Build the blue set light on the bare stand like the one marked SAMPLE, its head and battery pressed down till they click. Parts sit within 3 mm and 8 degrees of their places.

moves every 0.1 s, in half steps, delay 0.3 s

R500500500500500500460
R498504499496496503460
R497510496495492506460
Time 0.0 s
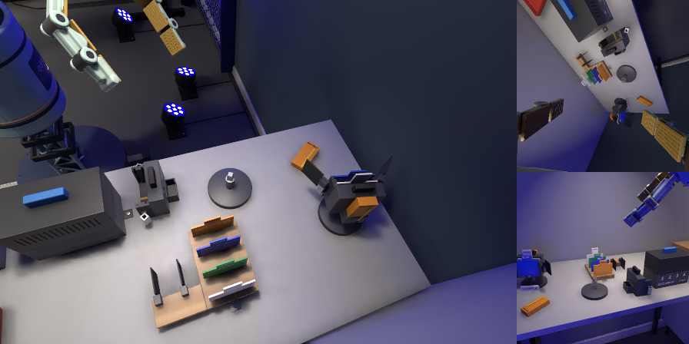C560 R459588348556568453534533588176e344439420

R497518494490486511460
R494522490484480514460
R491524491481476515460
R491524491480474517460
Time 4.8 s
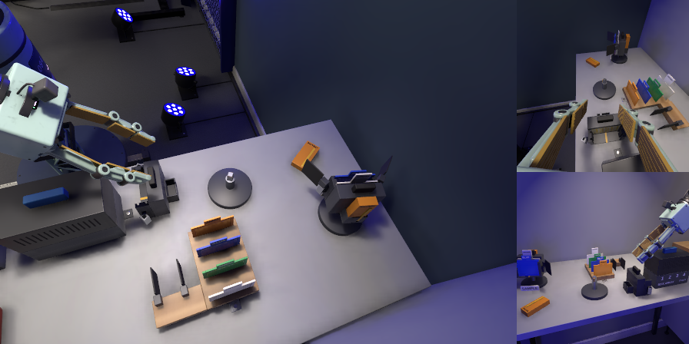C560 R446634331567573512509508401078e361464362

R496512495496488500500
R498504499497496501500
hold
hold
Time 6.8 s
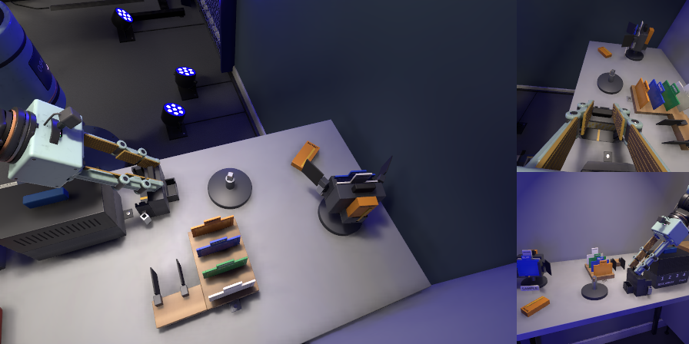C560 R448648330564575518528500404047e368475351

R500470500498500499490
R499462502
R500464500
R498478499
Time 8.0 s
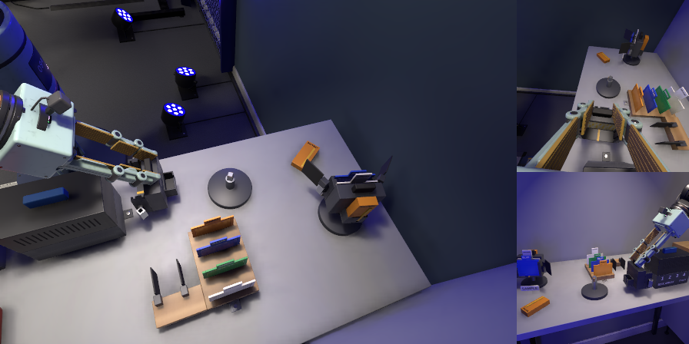C560 R448638330564575517526500403047e364469356

R529470506500538500500
R531480505500538500500
R529484506500538500500
R527488505500536500500
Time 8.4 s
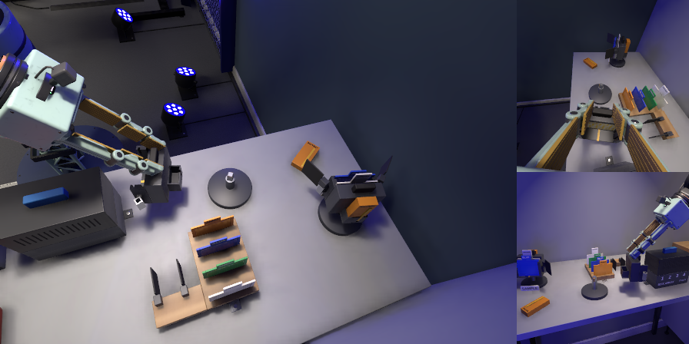C560 R453629331566575502504499400047e363461369

R524490506500532500500
R525492504501530498500
R522492505501528498500
R521494504500528500500
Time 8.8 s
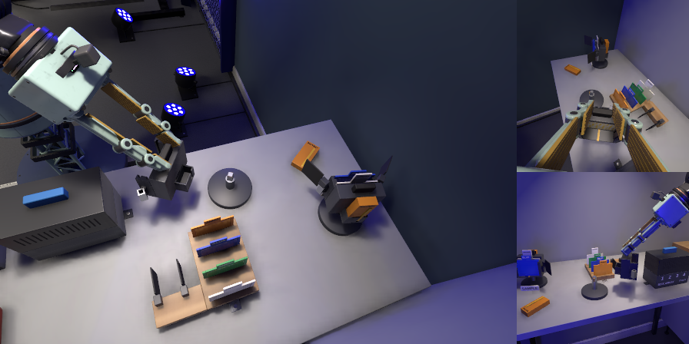C560 R460626332564575484476499403047e366457380

R521494504500526500500
R521496504500524500500
R518496505500524500500
R518494505500524500500
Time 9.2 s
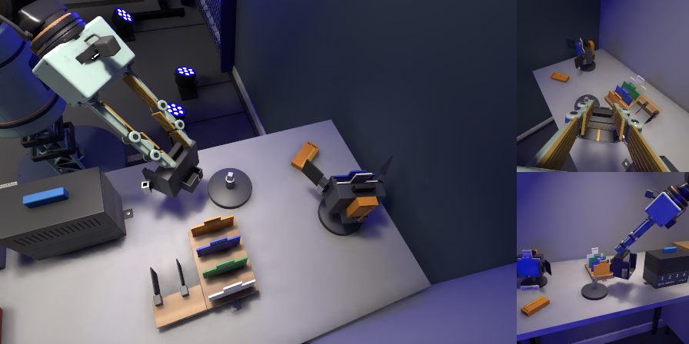C560 R464625333560575472458500409047e371456389

R519494503498522499500
R519496503498522499500
R517498502501524498500
R517496502501524498500
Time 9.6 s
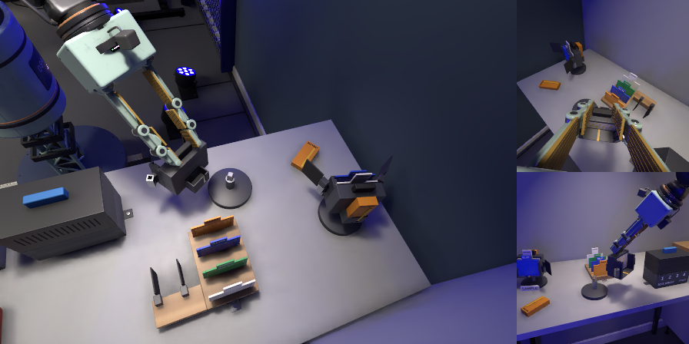C560 R468624333554575462442500418047e376456395

R519496503500524500500
R521498504498524499500
R521498504498526499500
R521496504498526499500
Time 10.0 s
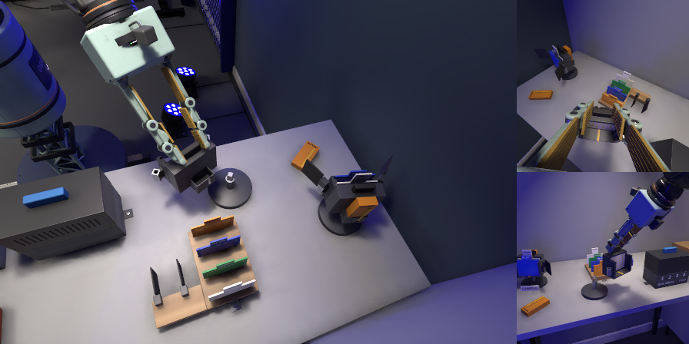C560 R472623334546575452428500431047e381457400

R522494505501528498500
R523496503501530498500
R525496504500534500500
R529494506498536499500
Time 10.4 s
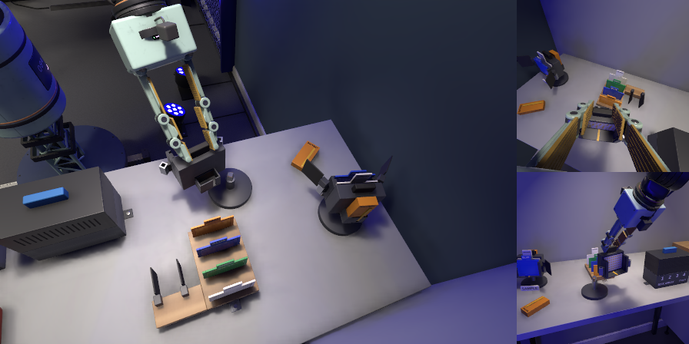C560 R477623335535575444416499446047e387460405

R530496507499538497500
R530496507497538496500
R529496506497536496500
R530496507497536496500
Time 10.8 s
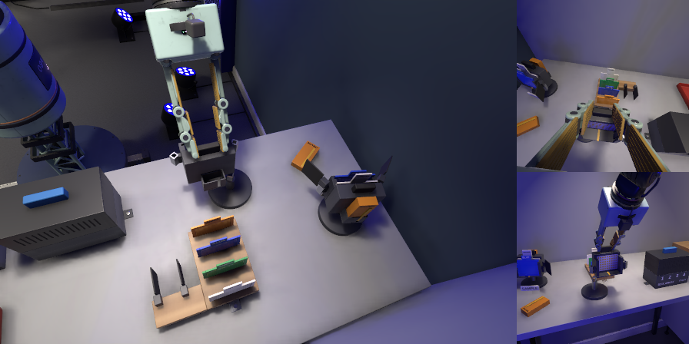C560 R483622336519576437405499470047e396464410

R529500504499536497500
R529504504498536499500
R525510504496532498500
R519520503496522498500
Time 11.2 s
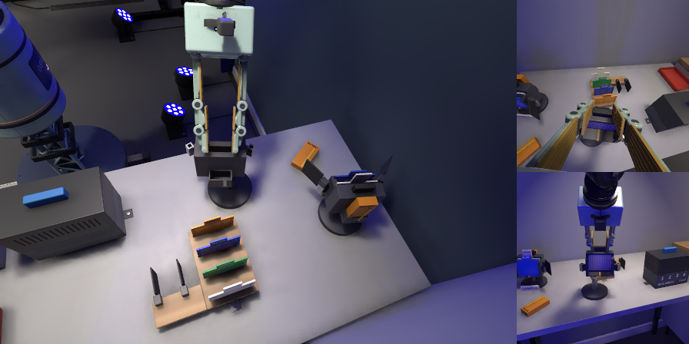C560 R489622337500575434400500499047e408472413

R512522502497512496500
R506514501499504497500
hold
hold
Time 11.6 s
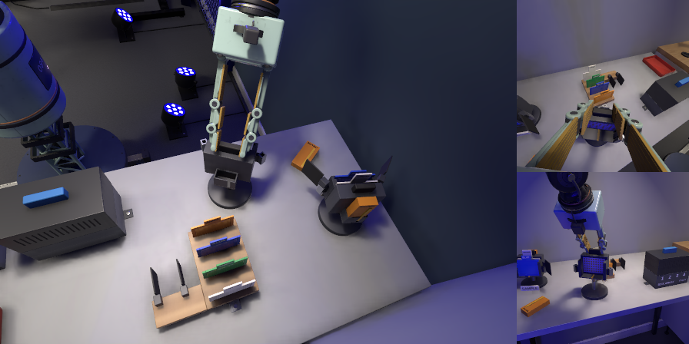C560 R494625338486575435402499521047e419483413

hold
R500506500
R500514500
R500520500
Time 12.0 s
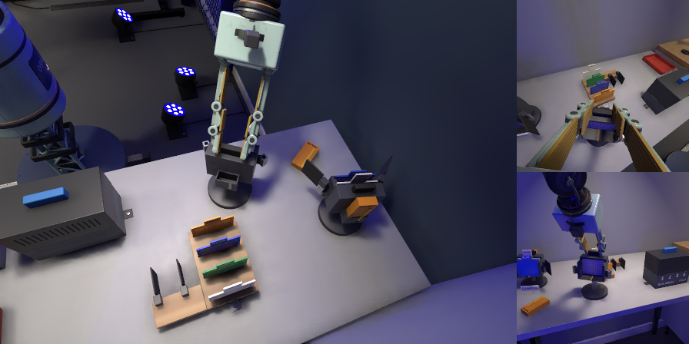C560 R494626338486575435402500522047e421484413

R500524500
R500530500
R500534500
R499532502
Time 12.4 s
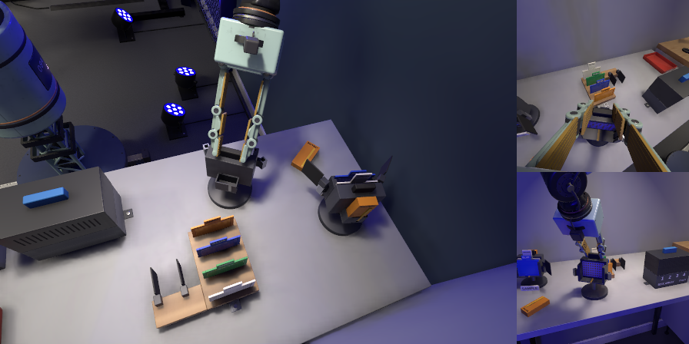C560 R494630338486575435402500522047e422486413

R500540500
R501538498
hold
hold
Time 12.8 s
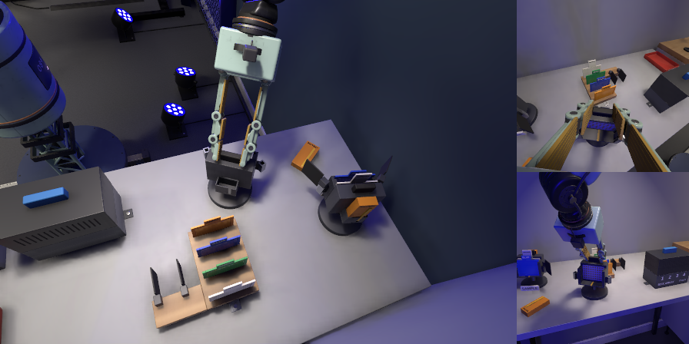C560 R494634338486574434402500521047e424489413

R499526497
R499516497
R499504497
R500494500
R500492500
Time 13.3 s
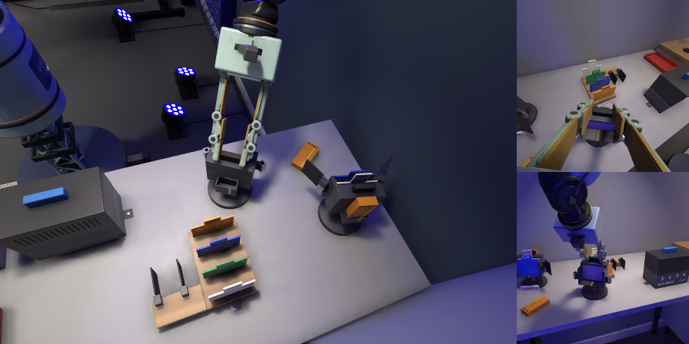C560 R494634338486574434402500521047e425489413

hold
hold
R500494500498500499523
hold
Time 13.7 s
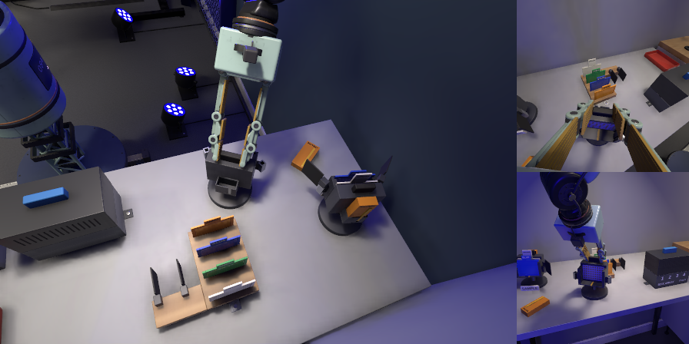C560 R494634338486575436402500521047e423488412

hold
hold
hold
hold
R502490505
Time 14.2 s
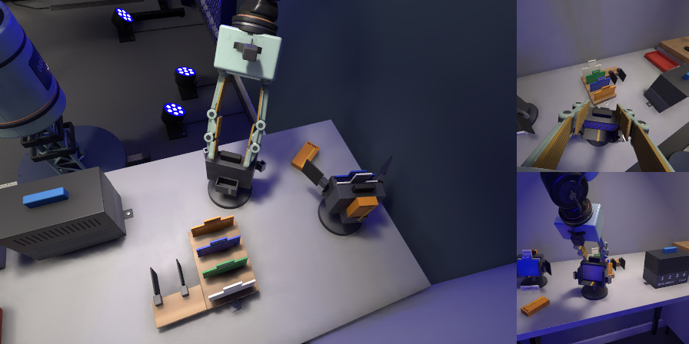C560 R494633338486575435402501521066e423487412

R503472515
R500466504500494500488
R496478473496484500500
R489502438493474501500
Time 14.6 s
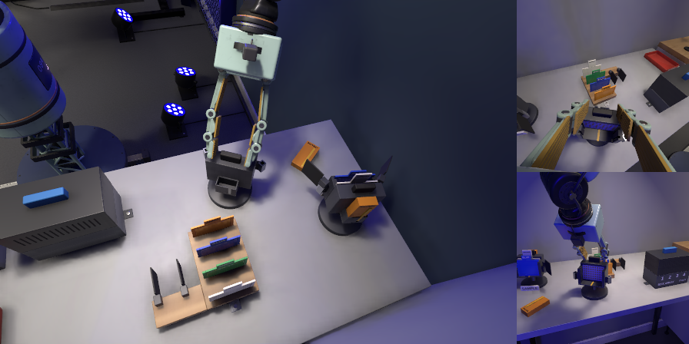C560 R494632338486575435402501521070e423487413

R486526418490466502500
R483540408490464502500
R485544408491464500500
R484538415492466498500
